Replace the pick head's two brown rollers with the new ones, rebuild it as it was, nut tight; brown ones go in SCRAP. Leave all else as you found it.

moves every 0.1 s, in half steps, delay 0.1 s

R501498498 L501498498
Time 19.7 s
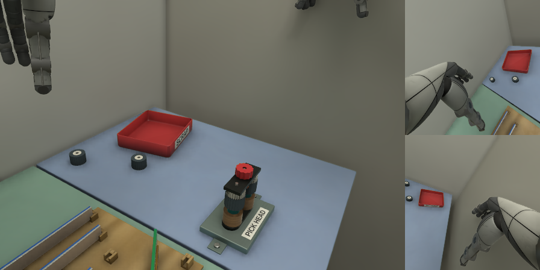C528 R556511402500600500444500583104t509490633i525612635m507613635r489613631e621529361 L449529344500600500556500417104t509510633i525388635m507387635r489387631e440521249

B498504506
B494514520
B488526538
B484535552
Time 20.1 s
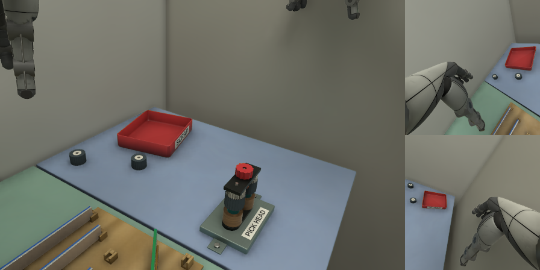C528 R545512398499600499440500580104t509490633i525612635m506613635r489613631e611529358 L441529333499600499560500420104t509510633i525388635m507387635r489387631e436521235

B481539558
B482537555
B486530545
B492518529
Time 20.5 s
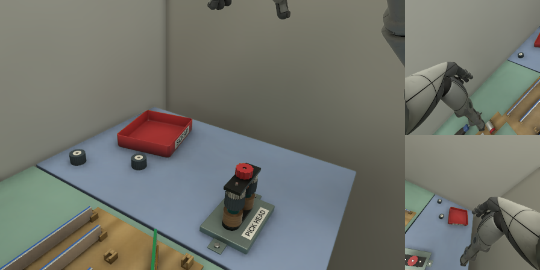C528 R509510371501600501428500569104t509490633i525612635m507613635r489613631e582529347 L416529291501600501572500431104t509510633i525388635m507387635r489387631e430521198

hold
hold
hold
hold
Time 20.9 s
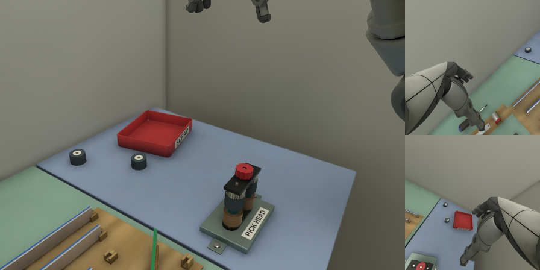C528 R507512372500600499427500568104t509490633i525612635m506613635r489613631e580529346 L416529290500600499574500432104t509510633i525388635m506387635r489387631e430521195

hold
hold
L501498496
hold
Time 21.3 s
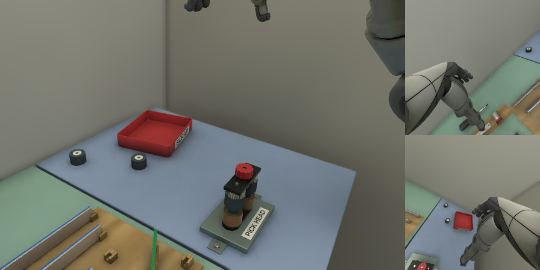C528 R506511370500600500426500568104t509490633i525612635m507613635r489613631e579529346 L415529288500600500574500432104t509510633i525388635m506387635r489387631e430521194

hold
hold
R504508490500502500500t500502501i500498501m500497500r500497500e510502498
R508520483500504500500t501506501i500494501m500494500r500494500e527508498
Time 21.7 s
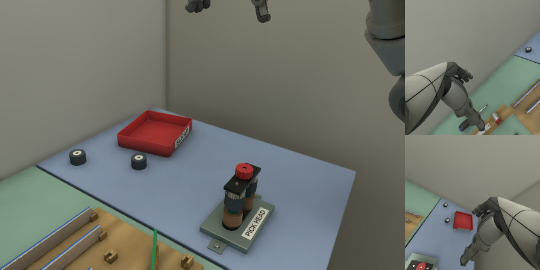C528 R506512370500600500427500568104t509490633i525612635m506612635r489612631e580529346 L415529289500600500574500432104t509510633i525388635m506387635r489387631e430521194

R515540473501508501500t501509500i500491500m500491500r500491500e549512497
R519560463500512500500t502510500i500492499m500490500r500490500e569512496
R523574455500514500500t502510500m500489500r500489500e582504497
R524580451500514500500t502510500i500495499m500489500r500489500e583500496
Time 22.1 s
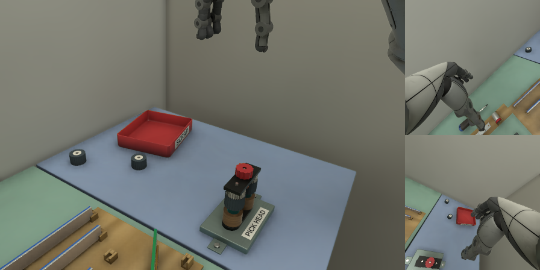C528 R510524363500600501433500574082t511502634i525600635m506600635r489600631e594531345 L415529289500600500574500432104t509510633i525388635m506387635r489387631e430521194

R525584450499516501500t502510500i500493500m500489500r500490500e563516480
R524582451499516501500t501504500m500495500r500495500
R521578454499514499500t501504500i500494500m500496500r500497500
R519570457499512499500i500495500
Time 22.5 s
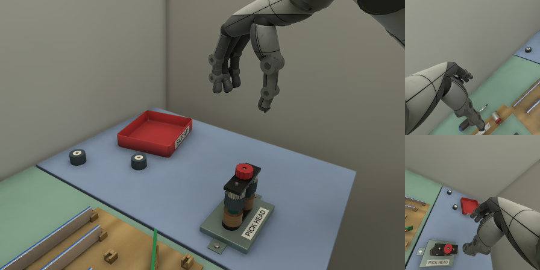C528 R515542353500600500441500581065t512510634i525593635m506591635r489591631e605537338 L415529289500600500574500432104t509510633i525388635m506387635r489387631e430521194

R516560466500510500500t500511499i500494500m500496499
R512548476500508500500t500501500i500499500m500499500r500499500
R508534486i500499500m500501500
R504520493i500501500
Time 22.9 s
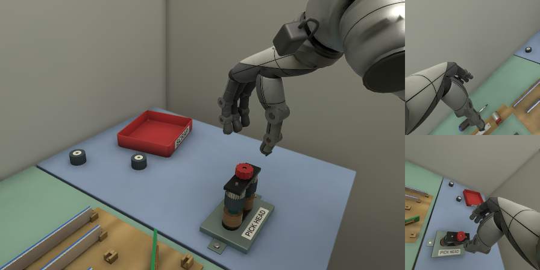C528 R517553348500600500446500584058t513515634i525589635m506589635r489590631e610543331 L415529289500600500574500432104t509510633i525388635m506387635r489387631e430521194

R501510496m500501500
hold
hold
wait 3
R501496499
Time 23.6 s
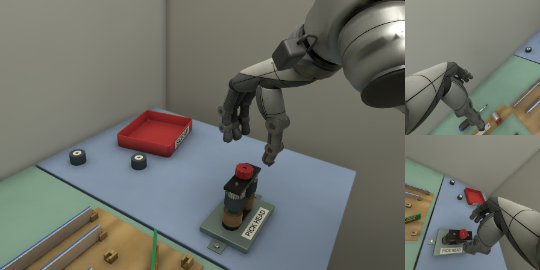C528 R517554348500600500446500584060t512513634i525589635m506590635r489590631e610543330 L415529289500600500574500432104t509510633i525388635m506387635r489387631e430521194

hold
R503496497
hold
hold
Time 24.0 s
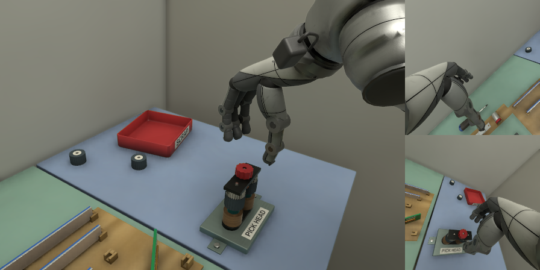C528 R517554348500600500446500584060t512513634i525589635m506590635r489590631e610543331 L415529289500600500574500432104t509510633i525388635m506387635r489387631e430521194

R500510497t500502500i500498500m500498500r500498500
R499524499t501505500i500495500m500495500r500495500
R500538500t501508500i500491500m500492500r500492500
R500544497t501504500i500495500m500495500r500495500
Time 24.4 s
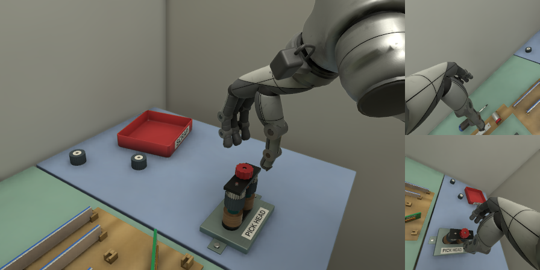C528 R517559348500600500446500584051t513517634i525585635m506585635r489585631e612544329 L415529289500600500574500432104t509510633i525388635m506387635r489387631e430521194

R501536496t501504500i500495500m500495500r500495500
R501520499t500503500i500496500m500496500r500496500e507500496
R501510499m500496500r500496500e504498501
R501502499t500503500m500499500
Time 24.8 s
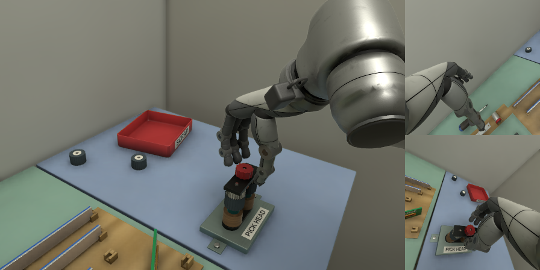C528 R517565348500600500446500584041t514521634i525579635m506579635r489580631e614545327 L415529289500600500574500432104t509510633i525388635m506387635r489387631e430521194

Rt501517497i499490498m500495499
Rt500501500i501500500m500499500
Rt500508499i500495500m500497500r500497500
Rt499495501i501501501
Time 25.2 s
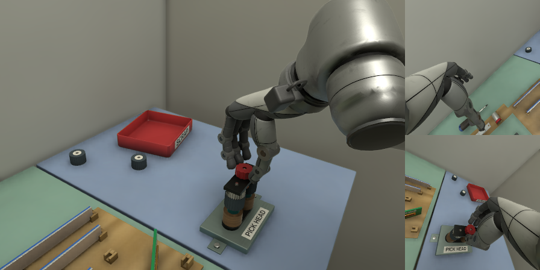C528 R517565348500600500446500584032t515528633i525575635m506577635r489578631e614545327 L415529289500600500574500432104t509510633i525388635m506387635r489387631e430521194

R503496497i500495501m500495501r500494500
Rt499495501i500494500m500493500r500492500
Rm500490500r500490500
Ri500494500m500494500r500495500
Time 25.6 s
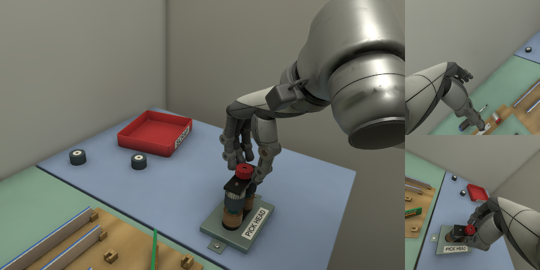C528 R517564347500600500446500584029t514525634i525570636m506569635r489569631e614545327 L415529289500600500574500432104t509510633i525388635m506387635r489387631e430521194

R501498499500498500500i500499500m500498500r500495500
R503500497500484500500t502519496i499490497m500496498r500497500
R503500497500468500500t504537487i497480492m500491495r500497500
R503498497500462500500t506547477i496472487m500487493
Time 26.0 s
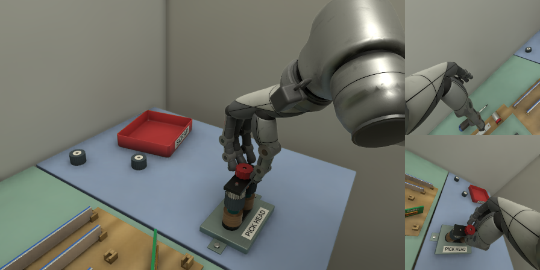C528 R517564348500600500437500577019t516532633i525568635m506567635r489564631e617543329 L415529289500600500574500432104t509510633i525388635m506387635r489387631e430521194

R503498497499460501500t505542478m500487494
R501496499499458501500t505543478i495470486m499484493r500497500
R500496500499456501500t505542478
R500496500500448500500t505541478m500483493
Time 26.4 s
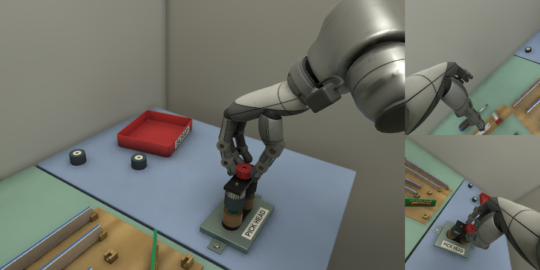C528 R517564347500600500417500555016t516534633i526567635m505566634r489562631e625535333 L415529289500600500574500432104t509510633i525388635m506387635r489387631e430521194

R501498501500436500500t505542478m501485494
R501498501499422501500t505542478
R501498501499418501500t505541479i495471487
R501496501499446501500t505540480i495472488
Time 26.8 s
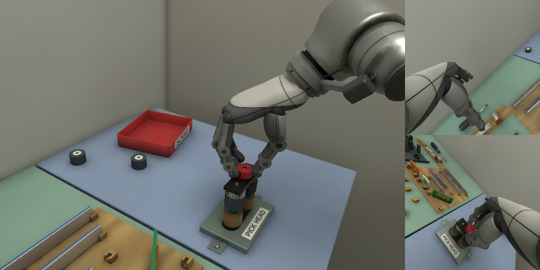C528 R517564347500600500400500505016t516534633i526567635m506567635r489561631e630518344 L416529289500600500574500432104t509510633i525388635m506387635r489387631e430521194

R501496501499480501500t504539481i495473488
Rt504537482i495474488m500485493
Rt504535484i495474489m500486494
Rt502527490i494481493m500489496
